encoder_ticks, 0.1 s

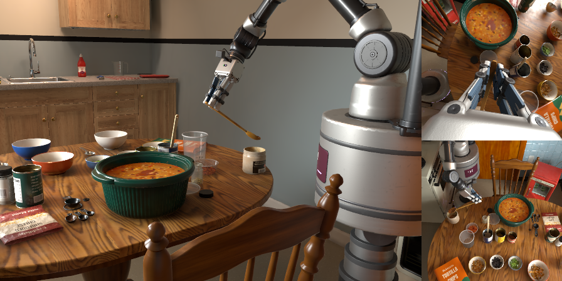R joints 40 39 97 44 51 61, 511 -218 291, 37 40 -84, 74 -67 1, 15. Torso joints 152. Camera 292 1090 483, 16 -96 -24, -98 -17 2
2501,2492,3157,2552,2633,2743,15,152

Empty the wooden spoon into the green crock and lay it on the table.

2493,2492,3153,2545,2632,2759,0,152
